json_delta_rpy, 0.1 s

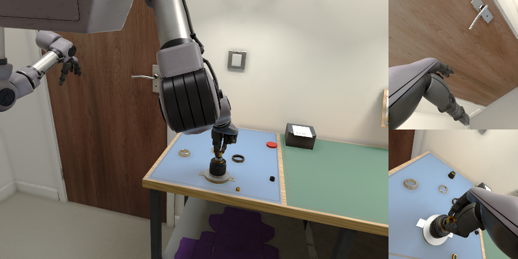R 234 -369 106, 0 0 -100, 98 -17 0, 16, tips 15 30 125, 22 60 125, 5 61 126, -12 42 58, -28 39 53. L 419 353 252, 17 30 -94, -98 -2 -18, 96, tips 15 12 123, 26 -105 124, 5 -106 125, -16 -106 122, -40 -102 103. Base. Camera -592 -474 544, 89 21 -40, 25 -97 5

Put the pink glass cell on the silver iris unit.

{"right": {"position": {"x": 0.0, "y": 0.0, "z": -1.5}, "rotation": {"roll": 0.0, "pitch": 0.0, "yaw": -0.7}, "grip": 0.01}}
